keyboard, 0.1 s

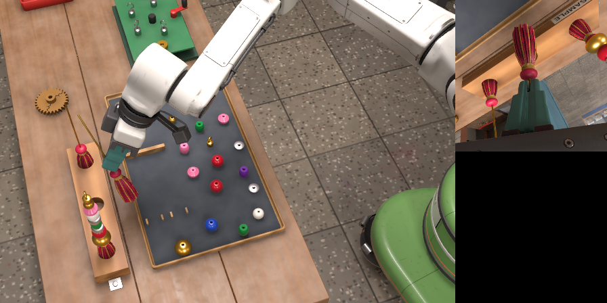R -215 951 627, -45 87 -21, 0 -23 -97, 2. Base. Camera 1095, 0 83 56, 100 0 0

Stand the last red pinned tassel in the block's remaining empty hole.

> a6 f1 s4 i2 q2 j3 x2
